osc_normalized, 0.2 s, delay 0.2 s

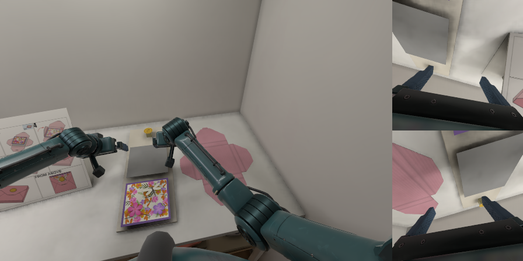R 621 -11 104, 56 7 -83, 0 100 9, 110. L 622 222 106, 56 -8 -82, 1 100 -9, 110. Base. Head -10 42. Camera 112 -15 628, 73 -13 -67, -17 -98 0

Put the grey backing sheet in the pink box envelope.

[0.002, 0.006, -0.045, 0.000, 0.000, 0.000, -0.27, 0.002, -0.025, -0.052, 0.000, 0.000, 0.000, -0.23, 0.000, 0.000, 0.000, 0.000, 0.000]
